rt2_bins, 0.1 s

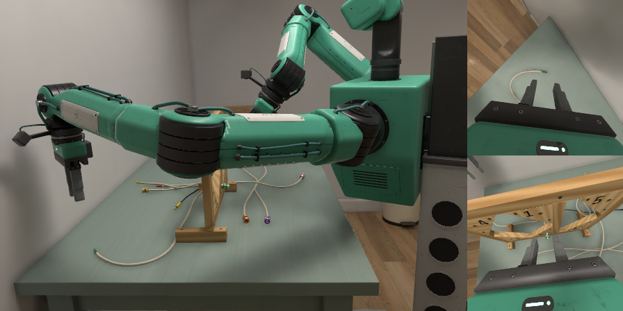R 384 203 1021, 57 29 -77, 46 -89 1, 30. L 581 594 957, -1 0 -100, 92 -38 -1, 35. Base. Camera -179 1101 1243, 53 -81 -25, -84 -54 -5

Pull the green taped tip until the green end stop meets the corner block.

0 128 128 128 128 128 128 184 128 128 128 128 128 128 174 128 128 128
